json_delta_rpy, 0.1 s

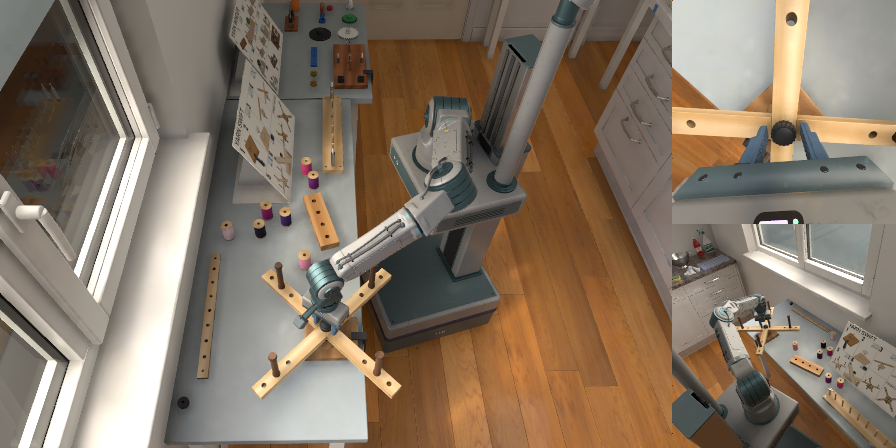R 546 409 854, 0 0 -100, 61 -79 0, 45. Base. Camera 701 989 2065, -18 -58 -79, -96 29 0

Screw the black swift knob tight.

{"arm": {"rotation": {"roll": 0.0, "pitch": 0.0, "yaw": 5.9}}}
